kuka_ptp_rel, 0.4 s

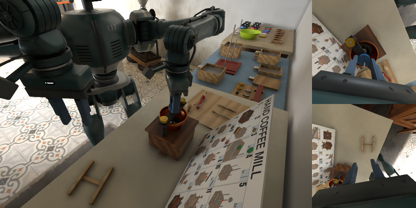R joints 109 27 -89 82 -75 102 87, 496 -118 273, 0 -1 -100, -50 -86 1, 40. L joints 105 39 -96 100 102 -92 131, 459 159 188, -1 0 -100, -94 33 1, 36. Torso joints 348. Base. Camera 804 -62 512, -72 32 -62, 42 91 -2

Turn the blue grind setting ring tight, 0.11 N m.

L: PTP_REL {A1 -0.04, A2 0.01, A3 0.03, A4 -0.07, A5 0.04, A6 -0.02, A7 -0.02}
L: GRIP(25.6)
